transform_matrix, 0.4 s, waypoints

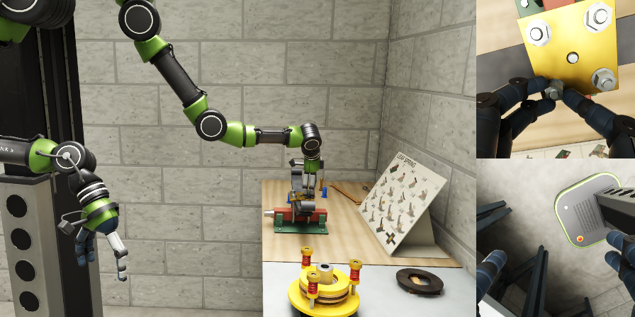R 194 -234 1017, -1 1 -100, -94 35 1, 103, tips 0 -61 145, 12 59 147, -12 59 147. L 605 481 982, 0 -3 -100, 17 99 -3, 10, tips 0 15 143, 12 -17 146, -12 -6 145. Base. Camera 648 -903 1435, -22 95 -23, 97 23 1
right matrix: -0.354 -0.935 -0.010 0.194 -0.935 0.354 0.005 -0.234 -0.001 0.011 -1.000 1.017; gripper: 0.103; thumb: 0.000 -0.061 0.145; index: 0.012 0.059 0.147; middle: -0.012 0.059 0.147
left matrix: -0.986 0.166 -0.001 0.605 0.166 0.986 -0.032 0.481 -0.005 -0.032 -0.999 0.982; gripper: 0.010; thumb: 0.000 0.015 0.143; index: 0.012 -0.017 0.146; middle: -0.012 -0.006 0.145
base: 0.000 0.000 0.000

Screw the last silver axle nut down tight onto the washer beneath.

right matrix: -0.354 -0.935 -0.009 0.194 -0.935 0.354 0.005 -0.234 -0.001 0.011 -1.000 1.017; index: 0.012 0.059 0.146; middle: -0.012 0.059 0.146
left matrix: -0.986 0.165 -0.001 0.604 0.165 0.986 -0.031 0.481 -0.004 -0.031 -1.000 0.986; gripper: 0.028; thumb: 0.000 0.022 0.145; index: 0.012 -0.021 0.146; middle: -0.012 -0.024 0.146
